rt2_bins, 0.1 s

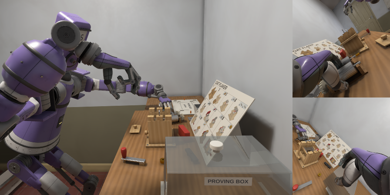R 490 -340 318, 19 9 -98, 89 41 21, 38, tips 15 20 124, 24 73 125, 6 73 125, -10 41 66. L 633 207 37, 16 -42 -89, -31 84 -45, 52, tips 15 -13 125, 24 -80 125, 6 -81 125, -10 -40 66. Base. Camera 604 -874 437, -9 96 -25, 100 8 -6

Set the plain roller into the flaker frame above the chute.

0 128 128 128 128 128 128 153 128 128 128 128 128 128 128 128 128 128 128 128 128 128 128 128 128 128 141 128 126 128 128 130 128 128 130 128 128 128 128 128 128 128
